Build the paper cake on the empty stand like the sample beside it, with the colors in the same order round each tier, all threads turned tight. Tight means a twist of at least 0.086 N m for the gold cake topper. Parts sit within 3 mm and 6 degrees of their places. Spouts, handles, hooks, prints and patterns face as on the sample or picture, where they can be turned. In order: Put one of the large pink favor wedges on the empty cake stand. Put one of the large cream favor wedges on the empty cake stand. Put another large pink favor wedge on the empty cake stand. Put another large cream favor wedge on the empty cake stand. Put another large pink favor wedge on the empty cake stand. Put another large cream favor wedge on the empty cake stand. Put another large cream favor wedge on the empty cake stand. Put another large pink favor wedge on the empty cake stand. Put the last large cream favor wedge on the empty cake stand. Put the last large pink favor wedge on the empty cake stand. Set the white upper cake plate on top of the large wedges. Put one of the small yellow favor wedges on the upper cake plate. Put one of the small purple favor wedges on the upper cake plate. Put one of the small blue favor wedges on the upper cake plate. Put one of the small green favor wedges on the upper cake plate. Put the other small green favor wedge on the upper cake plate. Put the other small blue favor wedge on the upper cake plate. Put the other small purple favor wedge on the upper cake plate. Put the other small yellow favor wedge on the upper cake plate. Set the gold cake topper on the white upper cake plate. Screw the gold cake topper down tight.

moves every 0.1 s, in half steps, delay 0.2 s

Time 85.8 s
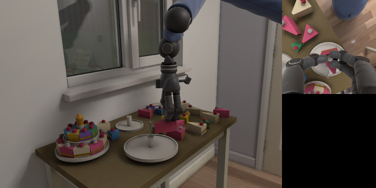C515 R523578457500600499518499402004t500485659i515510659m485513660e580441537

R501510507
hold
hold
hold
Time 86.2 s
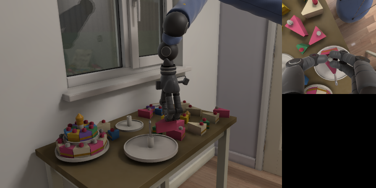C515 R523581464501600499523499403004t500485659i515510659m485513660e582442541

R502498496
hold
hold
hold
R500506497500498503500
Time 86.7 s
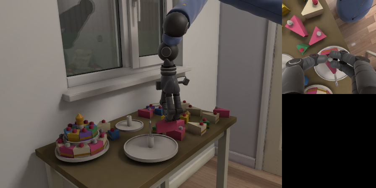C515 R524581464501600499523499403004t500485659i515510659m485513660e582442541

R497518497500498506500
R494534497498498507500
R492544494e483530502
R492542491500500503500
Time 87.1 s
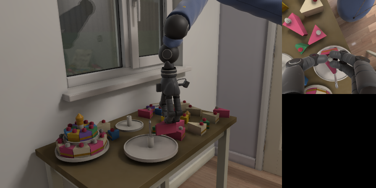C515 R523584464498600499524499403004t500485659i515510659m485513660e581444541

R493530490500500503500t500503498i500498500m500496498
R497518494t500501499i500499500m500499499
R501510499t500499500i500501500m500501500
Rt500498500i500502500m500502500
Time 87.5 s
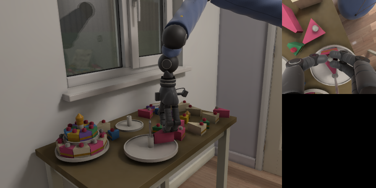C515 R521593463497600498525499403005t500484659i515510660m485513660e577449540

Rt500497500i500504500m500503500
Rt500496500i500505500m500504500
Rm500504500
Ri500504500m500502500
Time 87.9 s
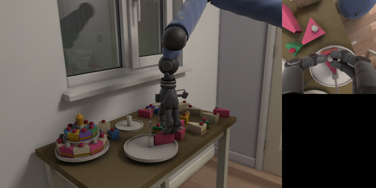C515 R521593463496600498525499403010t500482659i515513660m485516660e577450541

Ri500503500
hold
R501490499t500499500i500503500m500502500
R501480499
R507468502
